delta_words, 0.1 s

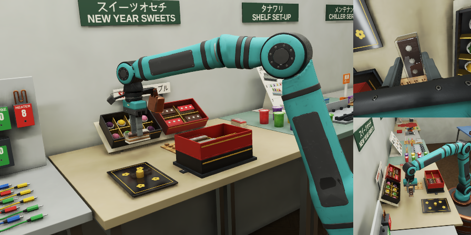R -171 301 1164, 0 100 0, -54 0 84, 39. Camera 1246, -1 22 98, 100 7 0

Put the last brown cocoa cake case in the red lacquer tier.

R right 79 up 56 near 22 tipaway 0 close 4
